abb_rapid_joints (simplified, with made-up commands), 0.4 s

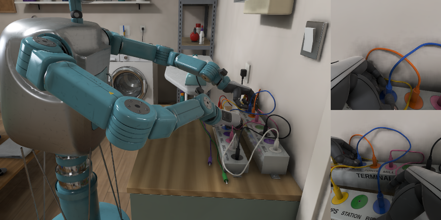R joints 76 30 -85 89 -145 34 -79, 615 -3 40, 7 70 -71, 100 -9 1, 53, tips 20 3 125, 15 98 125, 6 44 73. L joints 82 29 -84 75 35 -40 109, 721 102 72, 32 -61 -73, -89 -45 -2, 9, tips 18 -30 107, 18 -64 107, 6 -44 73. Torso joints 246. Base. Camera 445 -842 436, -7 93 -37, 100 7 0
T_ROB_R: MoveAbsJ [76.1,29.7,-85.1,89.5,-145.4,34.1,-79.1], v10, fine, tool0;
T_ROB_R: g_MoveTo 52.6;
T_ROB_R: Set_thumb [20.2,3.2,125.3];
T_ROB_R: Set_index [15.1,97.9,125.3];
T_ROB_R: Set_middle [6.5,43.6,73.1];
T_ROB_L: MoveAbsJ [82.3,29.1,-83.7,74.8,35.0,-39.6,108.5], v10, fine, tool0;
T_ROB_L: g_MoveTo 9.0;
T_ROB_L: Set_thumb [18.0,-29.9,107.1];
T_ROB_L: Set_index [17.9,-64.1,107.4];
T_ROB_L: Set_middle [6.1,-43.7,73.3];
Set_torso [245.7];
Set_base [0.0,0.0,0.0];

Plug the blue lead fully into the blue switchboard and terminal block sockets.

T_ROB_R: MoveAbsJ [79.2,33.9,-85.2,94.4,-141.7,36.3,-80.5], v80, fine, tool0;
T_ROB_R: g_MoveTo 66.6;
T_ROB_R: Set_thumb [14.9,-7.6,123.6];
T_ROB_R: Set_index [15.1,100.9,125.1];
T_ROB_R: Set_middle [6.5,43.6,73.8];
T_ROB_L: MoveAbsJ [85.7,34.0,-84.7,81.7,37.9,-42.6,108.7], v80, fine, tool0;
T_ROB_L: g_MoveTo 8.9;
T_ROB_L: Set_thumb [17.7,-31.3,105.7];
T_ROB_L: Set_index [17.5,-64.0,107.0];
T_ROB_L: Set_middle [6.1,-43.5,73.8];
Set_torso [244.6];
Set_base [0.2,-0.1,0.0];
